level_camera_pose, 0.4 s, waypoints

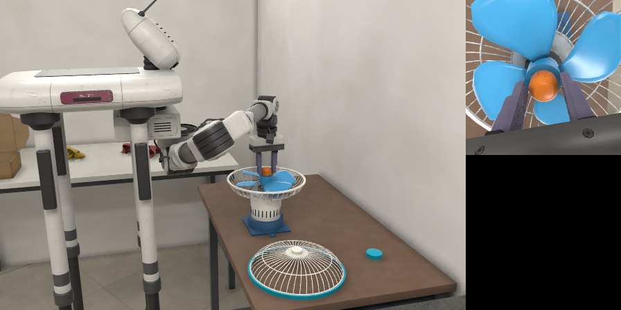R 111 499 1482, 1 100 0, -96 0 -28, 40. Base. Camera 710, 0 29 96, 100 1 0
R528625621501600500404500472040 B500500500

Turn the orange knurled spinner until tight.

R528625621500600500471500404040
